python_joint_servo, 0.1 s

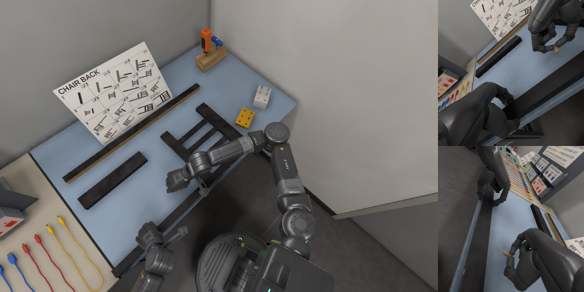R joints 84 60 -84 114 78 -50 5, 481 -177 22, 1 0 -100, 65 76 1, 0, tips 18 37 106, 19 55 107, 6 45 62, -10 43 56, -22 42 50. L joints 73 26 -76 118 37 -89 69, 458 13 15, 0 0 -100, -97 26 0, 26, tips 15 -25 124, 23 -67 125, 6 -67 125, -10 -43 56, -22 -42 51. Torso joints 201. Base. Camera 274 -46 930, 16 -40 -90, -87 -49 7
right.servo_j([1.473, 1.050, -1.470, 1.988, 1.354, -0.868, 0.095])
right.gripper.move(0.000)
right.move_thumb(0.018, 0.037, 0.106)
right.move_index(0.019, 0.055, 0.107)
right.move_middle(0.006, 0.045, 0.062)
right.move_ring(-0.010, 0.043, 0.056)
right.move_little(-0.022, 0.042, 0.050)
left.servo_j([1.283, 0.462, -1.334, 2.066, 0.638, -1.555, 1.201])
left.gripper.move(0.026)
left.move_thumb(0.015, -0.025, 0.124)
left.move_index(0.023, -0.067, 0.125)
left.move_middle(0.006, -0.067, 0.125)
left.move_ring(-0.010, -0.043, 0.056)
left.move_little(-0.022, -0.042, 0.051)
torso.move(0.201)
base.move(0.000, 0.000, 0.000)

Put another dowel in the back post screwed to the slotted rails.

right.servo_j([1.472, 1.034, -1.455, 1.936, 1.523, -0.881, -0.171])
right.move_thumb(0.018, 0.040, 0.104)
right.move_index(0.020, 0.051, 0.106)
right.move_ring(-0.010, 0.043, 0.055)
right.move_little(-0.021, 0.041, 0.051)
left.gripper.move(0.011)
left.move_thumb(0.018, -0.053, 0.115)
left.move_index(0.022, -0.053, 0.122)
left.move_middle(0.005, -0.052, 0.120)
left.move_little(-0.021, -0.041, 0.051)
base.move(0.000, 0.000, 0.001)
